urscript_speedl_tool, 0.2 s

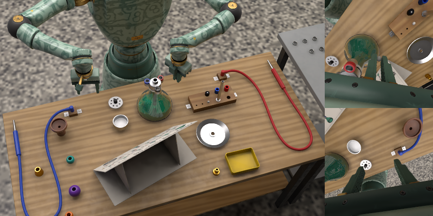R -266 1465 1039, 0 100 -1, -100 0 -9, 68. L 111 1504 1141, 1 100 0, 77 -1 -64, 11. Base. Camera 1719, 3 84 55, 100 -3 0

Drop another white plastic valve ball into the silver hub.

speedl(in_tool([0.000, 0.000, 0.000, 0.00, 0.00, 0.00]), a=5) # right
rq_move(98) # right
speedl(in_tool([-0.109, -0.164, -0.131, 0.00, 0.00, 0.00]), a=5) # left
rq_move(234) # left
set_base([0.000, 0.000, 0.00])
